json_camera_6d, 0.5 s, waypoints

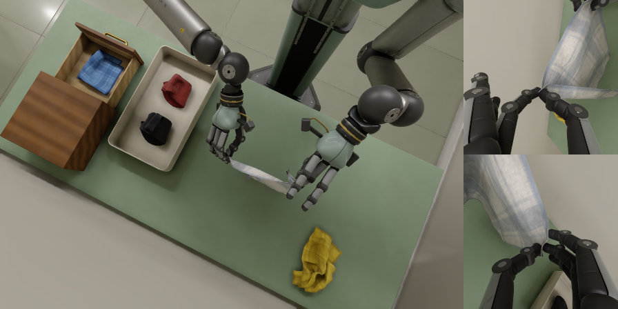R -11 -5 737, -6 87 50, -79 26 -55, 0, tips 0 -7 142, 23 19 146, 0 10 143, -23 20 146. L 161 63 615, -56 69 45, 23 -39 89, 0, tips 0 6 142, 23 -89 140, 0 -6 148, -23 -78 145. Base. Camera 1783, 0 -14 -99
{"right": {"position": [-0.011, -0.005, 0.737], "rotation": [0.604, 0.431, -0.671, -0.795, 0.257, -0.550], "gripper": 0.000, "thumb": [0.000, -0.007, 0.142], "index": [0.023, 0.019, 0.146], "middle": [0.000, 0.010, 0.143], "ring": [-0.023, 0.020, 0.146]}, "left": {"position": [0.161, 0.063, 0.615], "rotation": [-0.794, -0.605, -0.065, 0.227, -0.393, 0.891], "gripper": 0.000, "thumb": [0.000, 0.006, 0.142], "index": [0.023, -0.089, 0.140], "middle": [0.000, -0.006, 0.148], "ring": [-0.023, -0.078, 0.145]}, "base": [0.000, 0.000, 0.000]}

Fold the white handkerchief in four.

{"right": {"position": [-0.010, -0.004, 0.738], "rotation": [0.604, 0.432, -0.670, -0.795, 0.258, -0.550], "gripper": 0.000, "thumb": [0.000, 0.003, 0.137], "index": [0.023, 0.020, 0.146], "middle": [0.000, -0.004, 0.137], "ring": [-0.023, 0.020, 0.147]}, "left": {"position": [0.162, 0.065, 0.614], "rotation": [-0.794, -0.605, -0.064, 0.229, -0.394, 0.890], "gripper": 0.000, "thumb": [0.000, -0.016, 0.129], "index": [0.023, -0.089, 0.140], "middle": [0.000, 0.036, 0.116], "ring": [-0.023, -0.078, 0.145]}, "base": [0.000, 0.000, 0.000]}
